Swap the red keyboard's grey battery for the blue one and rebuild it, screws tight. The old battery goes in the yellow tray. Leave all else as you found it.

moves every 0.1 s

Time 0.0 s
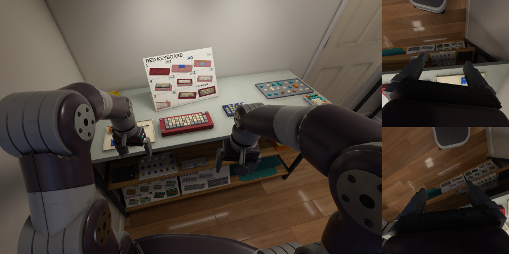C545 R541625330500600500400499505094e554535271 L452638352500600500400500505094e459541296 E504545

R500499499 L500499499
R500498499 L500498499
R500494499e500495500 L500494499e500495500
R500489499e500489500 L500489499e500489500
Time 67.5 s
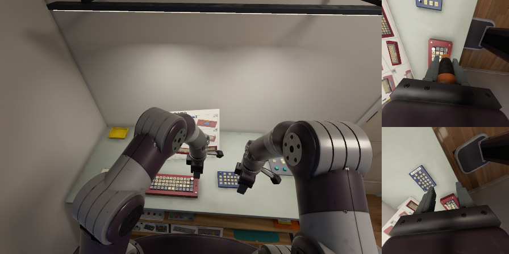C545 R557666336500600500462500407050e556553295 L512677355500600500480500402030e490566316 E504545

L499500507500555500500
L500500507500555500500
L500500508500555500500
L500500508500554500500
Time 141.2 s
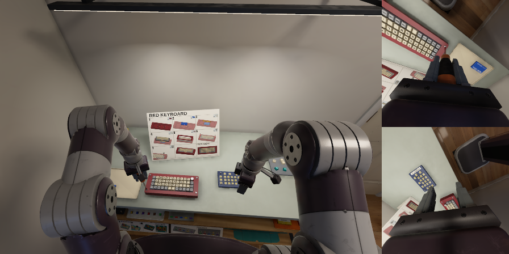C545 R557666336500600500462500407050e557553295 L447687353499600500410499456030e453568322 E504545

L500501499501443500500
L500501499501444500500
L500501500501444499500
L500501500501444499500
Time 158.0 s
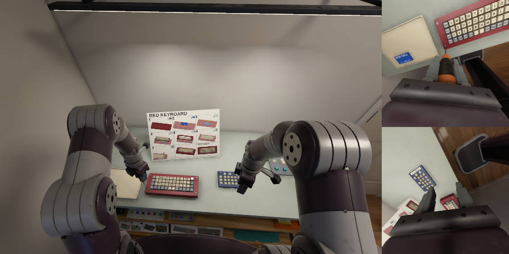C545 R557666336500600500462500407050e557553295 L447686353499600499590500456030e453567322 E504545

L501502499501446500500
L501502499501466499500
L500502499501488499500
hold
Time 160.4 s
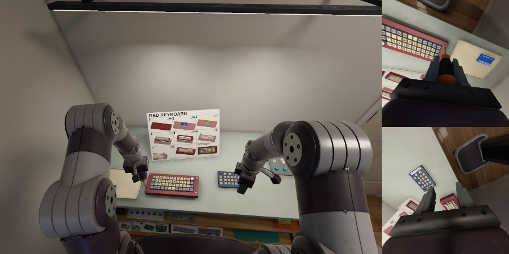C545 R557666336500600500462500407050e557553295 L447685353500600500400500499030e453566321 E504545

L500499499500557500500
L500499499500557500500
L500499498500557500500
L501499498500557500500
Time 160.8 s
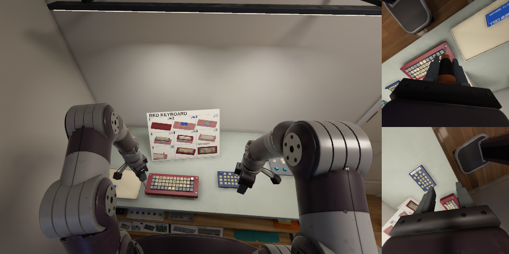C545 R557666336500600500462500407050e557553295 L447685353500600500435500576030e453566321 E504545

L501499499501557500500
L500499499501557500500
L500499498500553501500
L500503498500533501500
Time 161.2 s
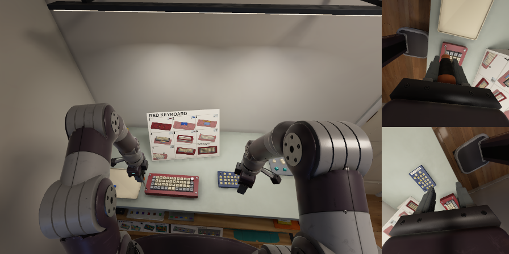C545 R557666336500600500462500407050e557553295 L447685353500600500509500600030e453566321 E504545

L500507499500507500500
L500505500500477500500
L500502499500454500500
L500502499501444500500
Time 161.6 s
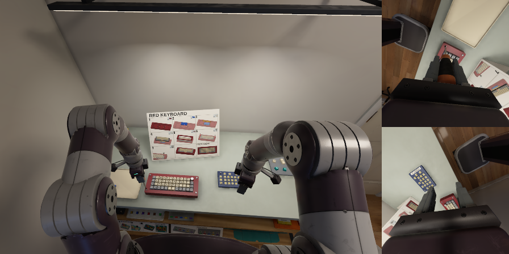C545 R557666336500600500462500407050e557553295 L447686353500600500467500594030e453567322 E504545

L500502499501442500500
L500502500500442500500
L500502500500442500500
L500502499500442500500
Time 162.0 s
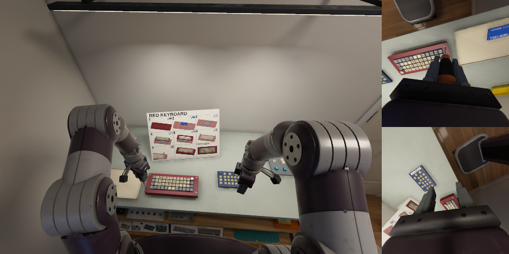C545 R557666336500600500462500407050e557553295 L447686353499600500407500536030e453567322 E504545

L500502499501442500500
L500502498501442499500
L499502499501442499500
L500502499500442499500
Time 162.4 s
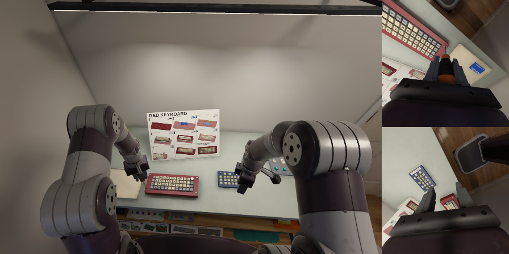C545 R557666337500600500462500407050e557553295 L447686353500600500413500451030e453567322 E504545

L500502499500442500500
L500502499500442500500
L500502498501442500500
L500502498501442500500
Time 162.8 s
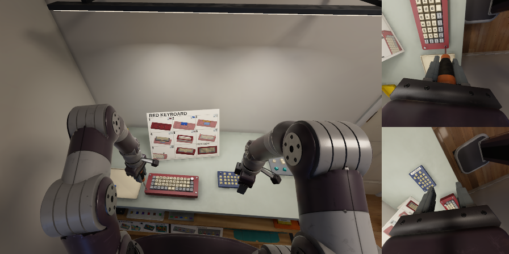C545 R557666336500600500462500407050e557553295 L447686353499600500481500402030e453567322 E504545

L500502498501442499500
L500502499500442499500
L501502499500442500500
L501502499500442500500
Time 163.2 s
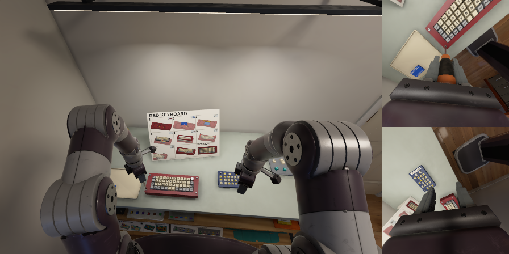C545 R557666336500600500462500407050e557553295 L447686353499600499563500422030e453567322 E504545

L501502498501442500500
L500502498501442499500
L500502499501446499500
L501502499500466500500
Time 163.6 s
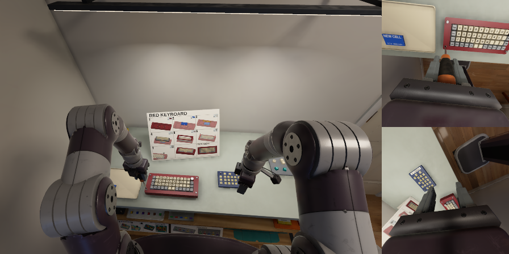C545 R557666337500600500462500407050e557553295 L447686353500600500600500490030e453567322 E504545

L501502499500487500500
hold
hold
L500497499
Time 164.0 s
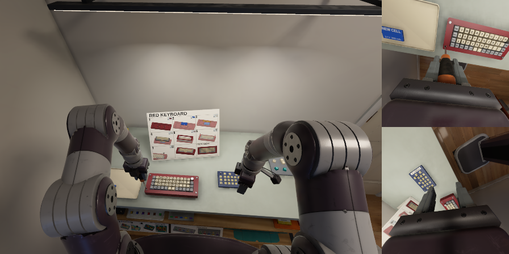C545 R557666336500600500462500407050e557553295 L447686353500600500600500495030e453567322 E504545

L500494499501503500500
L500493499500524500500
L501496498500546500500
L501498499500555500500
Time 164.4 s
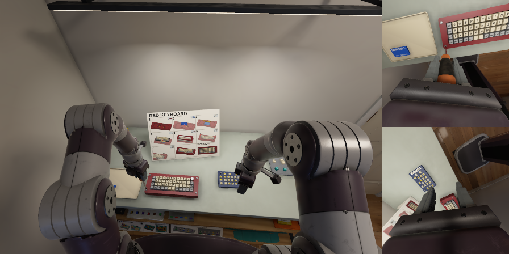C545 R557666336500600500462500407050e557553295 L447684353500600500587500451030e453566320 E504545

L500499500500556500500
L500499500500557500500
L500499499500557500500
L500499499500557500500
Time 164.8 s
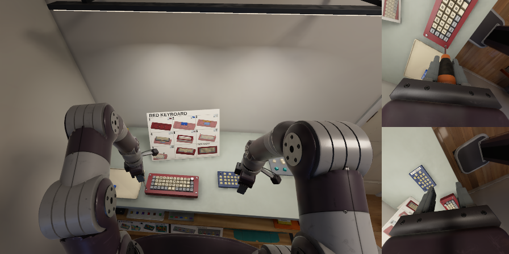C545 R557666336500600500462500407050e557553295 L447684353500600500519500402030e453566320 E504545

L500499499500557500500
L500499499500557500500
L501499499500557500500
L501499499500557500500
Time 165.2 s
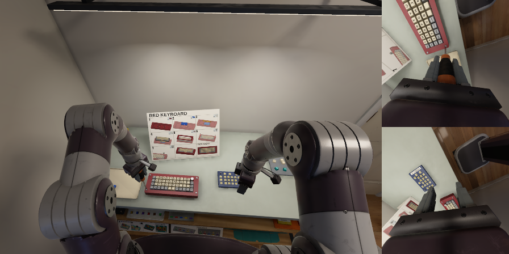C545 R557666336500600500462500407050e557553295 L447684353500600501437500423030e453566320 E504545

L500499499500557500500
L500499499500557500500
L500499499500557500500
L501499499500557501500
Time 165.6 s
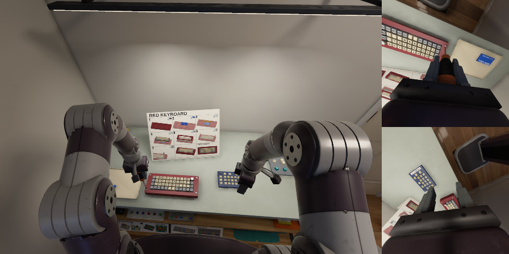C545 R557666336500600500462500407050e557553295 L447684353500600500400500499030e453566320 E504545

L501499499500557501500
L500499499500557500500
L500499499500557500500
L500499498500557500500
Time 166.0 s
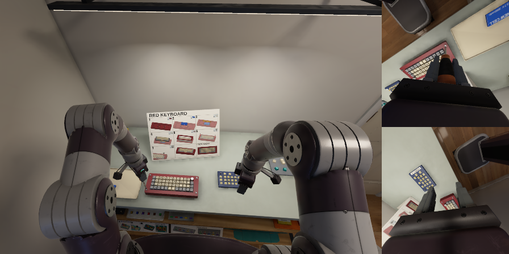C545 R557666336500600500462500407050e557553295 L447684353500600500435500576030e453566321 E504545

L500499498500557500500
L500499499500557500500
L500500499500553500500
L501504499500533500500
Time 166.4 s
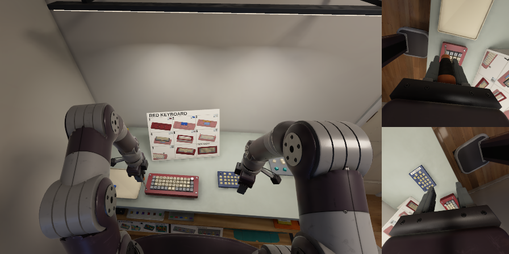C545 R557666336500600500462500407050e557553295 L447685353500600500509500600030e453566321 E504545

L501507499501507500500
L500504499501478500500
L500502499500455500500
L500502499500445500500
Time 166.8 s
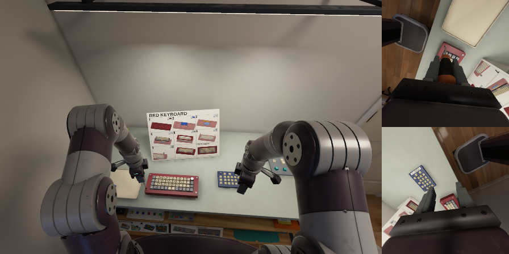C545 R557666337500600500462500407050e557553295 L447686353500600500468500595030e453567322 E504545

L500502499500443500500
L500502499500442500500
L500502499500442500500
L500502499500443500500
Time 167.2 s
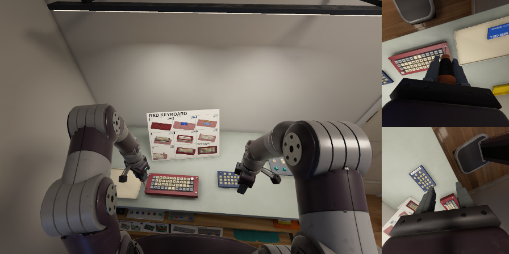C545 R557666336500600500462500407050e557553295 L447686353499600500407500537030e453567322 E504545

L500502499500443500500
L500502498500443500500
L500502498501443500500
L500502498501443499500
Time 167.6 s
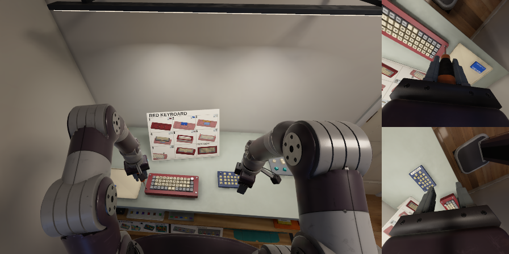C545 R557666336500600500462500407050e557553295 L447686353499600500411499454030e453567322 E504545

L500502499500443499500
L500502499500443499500
L500502498500443500500
L500502498500442500500
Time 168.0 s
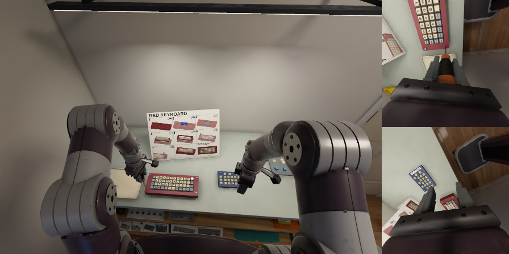C545 R557666336500600500462500407050e557553295 L447686353499600500476500403030e453567322 E504545

L500502498501442500500
L500502498501443500500
L500502499501443499500
L500502499500443499500
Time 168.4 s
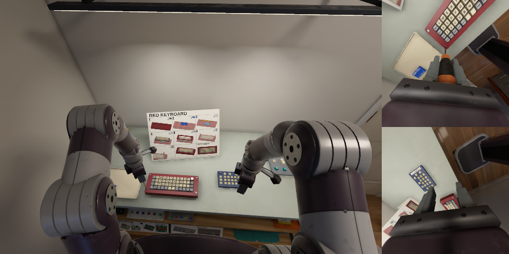C545 R557666337500600500462500407050e557553295 L447686353500600500558500419030e453567322 E504545

L501502499500443500500
L501502499501442500500
L501502499501446500500
L500502499501467500500
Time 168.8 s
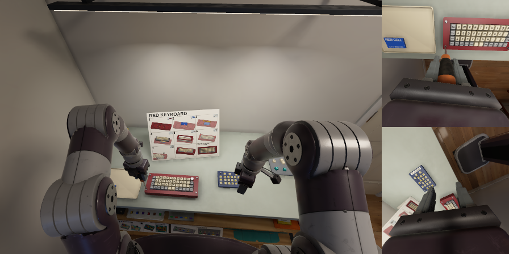C545 R557666337500600500462500407050e557553295 L447686353499600500599500484030e453567322 E504545

L500502499501488500500
hold
hold
L500500499500499499500
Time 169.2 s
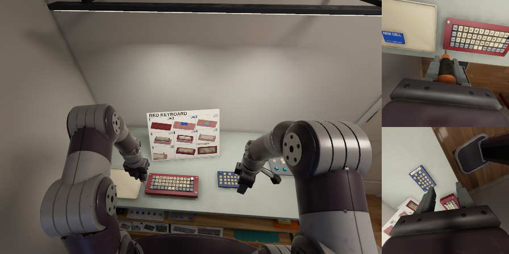C545 R557666336500600500462500407050e557553295 L447686353500600500599500489030e453567322 E504545

L500499499500498499500
L500498499501497500500
L501497499501497500500
L501497499500498500500
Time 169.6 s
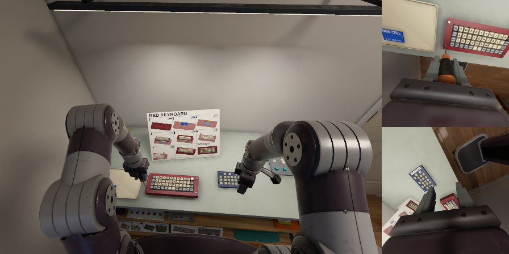C545 R557666336500600500462500407050e557553295 L447686353500600500600500492030e453567321 E504545

L500497499500498500500
L500497499500497500500
L500496499500497500500
L500492499500498500500
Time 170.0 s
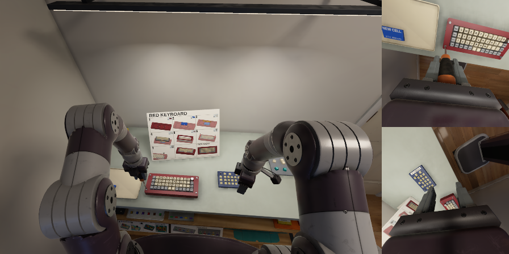C545 R557666336500600500462500407050e557553295 L447684353500600500600500496030e453566321 E504545

L500488499500498500500
L501486499
L501487499
L500492498500500500500
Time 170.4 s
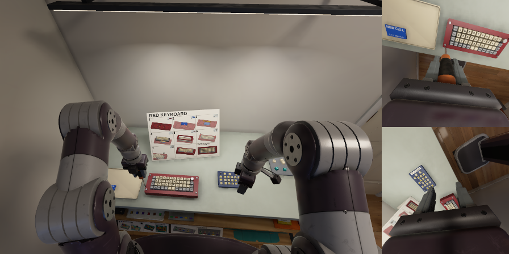C545 R557666336500600500462500407050e557553295 L447679353500600500600500498030e453562318 E504545

hold
hold
hold
hold
R493504501500499500538 L501497499
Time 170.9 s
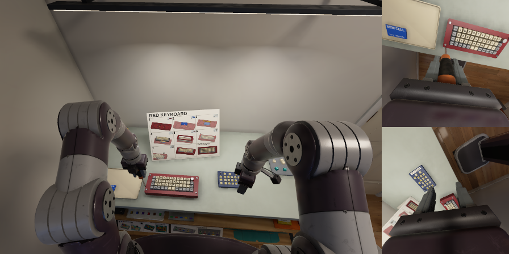C545 R557666336500600500462500407050e557553295 L447679353500600500600500498030e453562318 E504545

R483509505500498500500 L501494498500501500500
R472516510500496500500 L500492497500503500500
R464521513500495500500 L500492496500505500500
R459524515501494500500 L500492495500507500500
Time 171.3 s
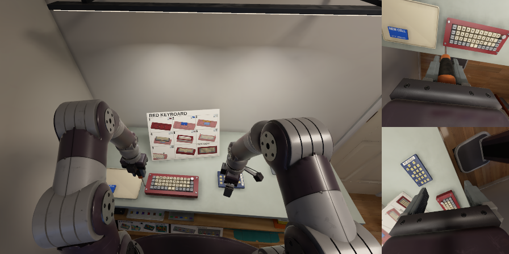C545 R544674341500600499468500405088e551558302 L447676352500600500600500492030e454560316 E504545

R456525516501494501500 L500492493500508500500
R455525515501494501500 L500491491500510500500
R456526515501494501500 L501490490500512500500
R456526516501493501500 L501490490500513500500
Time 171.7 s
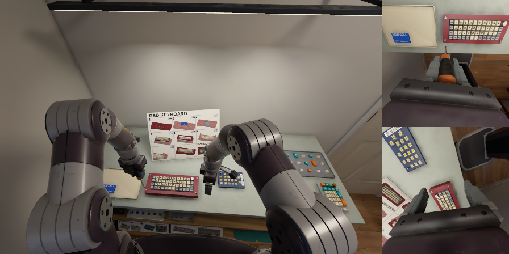C545 R524686348501600500477500403088e539569311 L447672348500600501597501476030e454556312 E504545

R455526517500493501500 L501490490500514500500
R455526516500494501500 L501489491500513500500
R456526516501494501500 L502490491499512500500
R456525517501494501500 L502492492499510500500
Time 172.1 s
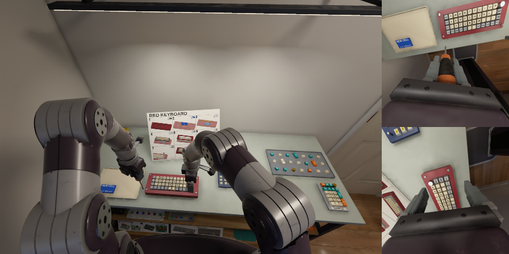C545 R504698355501600499487499401088e526583318 L448668345499600500590501457030e455553307 E504545

R458525516501494501500 L501493493500508500500
R468524512501495501500 L501494494500507499500
R479521507501497501500 L501495495500506499500
R490513503 L502496496500504500500
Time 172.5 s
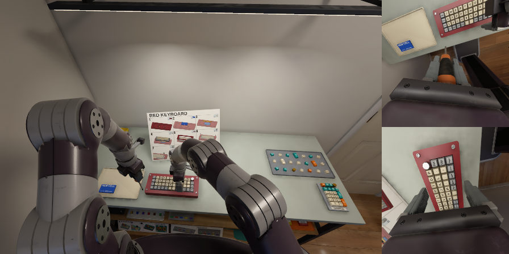C545 R491707360501600499493499400088e518598321 L448666343500600500586500448030e455551305 E504545

R497505501 L502497497
L501497497500501500500
R501501499 L501498498500501500500
hold
